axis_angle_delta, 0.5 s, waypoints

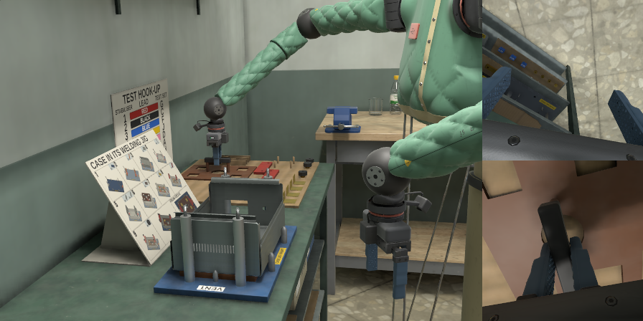R 614 -719 58, 0 0 -100, -42 -91 0, 18. L 453 455 102, 0 0 -100, 0 100 0, 110. Base. Camera 871 1358 583, -16 -96 -24, -98 18 -4

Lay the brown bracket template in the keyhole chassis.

right position: 0.4 5.8 6.2; rotation: 0.01 0.04 -1.00 7.0; gripper: 0.0
left position: 0.0 -0.1 0.0
base: 0.0 0.0 0.0
